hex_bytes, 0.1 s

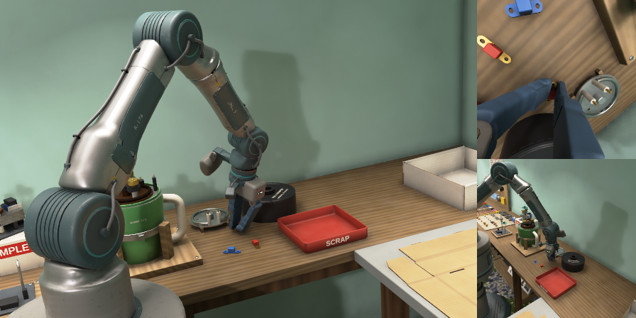R -71 660 1482, -21 96 17, -73 -27 63, 11. Camera 681, -3 31 95, 100 10 0

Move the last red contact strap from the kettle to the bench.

7F57FA821800800800EB7
